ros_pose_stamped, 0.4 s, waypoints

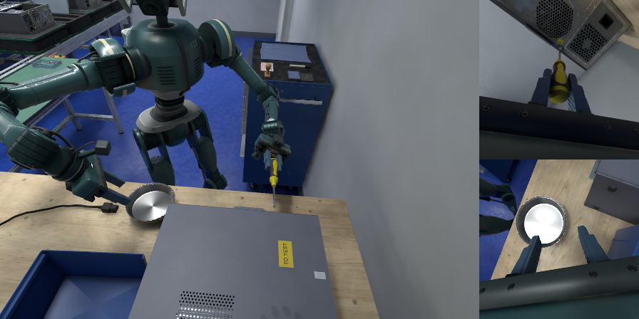R 436 -375 1083, 9 50 -86, 98 -18 0, 57. L 600 9 1054, 71 -70 3, 66 64 -39, 24. Camera 927 -429 1576, -54 50 -68, 65 76 4
right_pose: {position: {x: 0.4362, y: -0.3755, z: 1.0828}, orientation: {x: -0.741, y: -0.618, z: -0.204, w: 0.168}}
right_gripper: {position: 0.0569}
left_pose: {position: {x: 0.5997, y: 0.0091, z: 1.0539}, orientation: {x: 0.131, y: 0.683, z: -0.402, w: 0.596}}
left_gripper: {position: 0.0243}

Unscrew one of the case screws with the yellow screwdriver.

right_pose: {position: {x: 0.4361, y: -0.3756, z: 1.0829}, orientation: {x: -0.741, y: -0.618, z: -0.204, w: 0.168}}
left_pose: {position: {x: 0.5983, y: 0.0105, z: 1.0537}, orientation: {x: 0.432, y: 0.550, z: -0.102, w: 0.708}}
left_gripper: {position: 0.0002}
